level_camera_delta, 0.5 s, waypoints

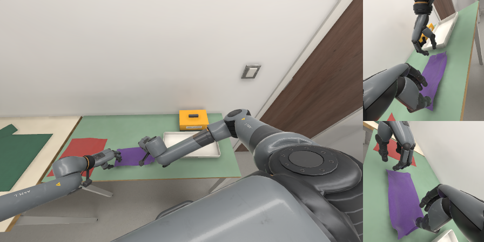R -198 664 316, 1 100 5, -74 -3 68, 25, tips 17 26 123, 25 68 125, 6 67 124, -13 40 67. L -366 661 241, -1 100 6, -58 5 -81, 25, tips 17 -26 123, 25 -68 124, 6 -67 124, -13 -41 66. Base. Camera 739, 0 78 63, 100 0 0

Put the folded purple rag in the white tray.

R476502527494443498499t500500500i500500500m500500500r500501500 L519503494494558501499t500500500i500500500m500500500r500500500
